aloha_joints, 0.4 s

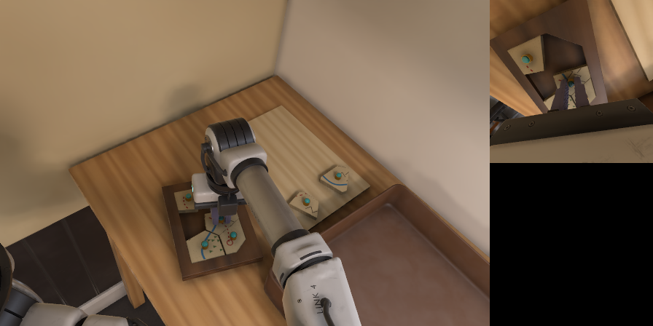R joints 56 94 -95 126 -89 83 13, 623 47 838, 0 0 -100, 84 -54 -1, 13. Torso joints 599. Base. Camera 323 -242 1530, 48 40 -78, 73 -68 10
[0.979, 1.644, -1.660, 2.206, -1.559, 1.453, 0.221, 0.12, 0.599, 0.000, 0.000, 0.000]

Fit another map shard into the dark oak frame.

[0.982, 1.644, -1.662, 2.213, -1.570, 1.448, 0.226, 0.26, 0.599, 0.000, 0.000, 0.000]
